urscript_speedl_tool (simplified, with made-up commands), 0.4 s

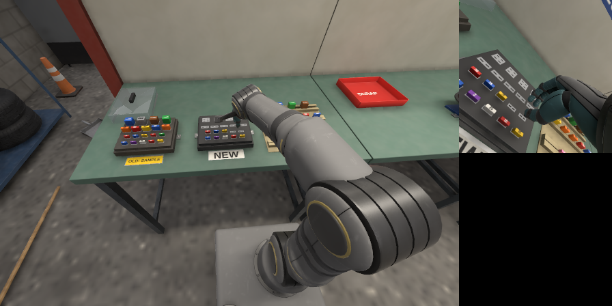R 30 422 478, 2 99 11, -6 -10 99, 14, tips 12 27 104, 20 53 105, 5 54 105. Base. Camera 505, 0 78 62, 100 0 0

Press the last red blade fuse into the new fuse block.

speedl(in_tool([-0.220, 0.016, 0.006, 0.00, 0.02, -0.02]), a=5)
rq_move(211)
set_thumb([0.000, 0.000, 0.000])
set_index([0.000, 0.000, 0.000])
set_middle([0.000, 0.000, 0.000])
set_base([0.000, 0.000, 0.000])
